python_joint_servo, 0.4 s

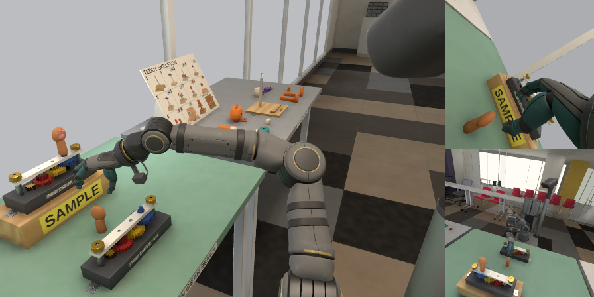R joints 78 50 102 94 -56 39 -3, 581 -31 130, 39 -1 -92, 83 43 34, 54, tips 12 6 104, 20 73 106, 5 73 105. Torso joints 315. Base. Camera 39 429 548, 37 -82 -44, -91 -41 0
arm.servo_j([1.357, 0.868, 1.783, 1.638, -0.986, 0.683, -0.052])
arm.gripper.move(0.054)
arm.move_thumb(0.012, 0.006, 0.104)
arm.move_index(0.020, 0.073, 0.106)
arm.move_middle(0.005, 0.073, 0.105)
torso.move(0.315)
base.move(0.000, 0.000, 0.000)

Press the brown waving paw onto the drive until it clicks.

arm.servo_j([1.312, 0.898, 1.750, 1.598, -0.975, 0.724, -0.111])
arm.move_middle(0.005, 0.073, 0.106)
